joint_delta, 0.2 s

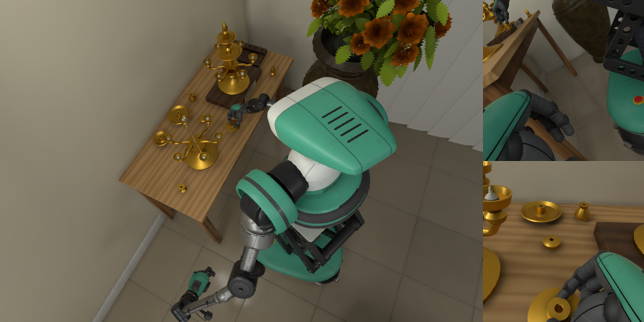R joints 22 16 -26 90 31 -52 32, 553 -50 787, -1 52 -86, 100 1 0, 13, tips 16 26 124, 15 64 125, 7 45 63, -10 43 56, -22 42 51. L joints -21 32 44 49 85 -98 -133, 89 508 628, 5 -26 -97, -49 84 -25, 24, tips 14 -27 124, 24 -66 125, 7 -66 125, -10 -40 66, -22 -40 60. Torso joints 272. Base. Camera -171 384 2022, 38 -24 -89, -66 -74 -9

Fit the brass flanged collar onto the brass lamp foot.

R505504505523499476510487t502511497i501490497m500500500r500500500l500500500 L500500500500500500499501t500500500i500499500r500500500l500500500 B500500500
